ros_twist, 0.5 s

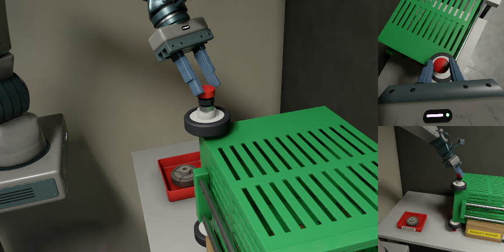R 490 -316 435, 27 -51 -82, -88 -48 1, 33. Base. Camera 307 -927 691, 20 86 -47, 96 -27 -7

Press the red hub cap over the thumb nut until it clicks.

twist: {linear: {x: 0.000, y: 0.000, z: -0.023}, angular: {x: 0.00, y: 0.00, z: 0.00}}
gripper: {position: 0.023}
cmd_vel: {linear: {x: 0.000, y: 0.000}, angular: {z: 0.000}}
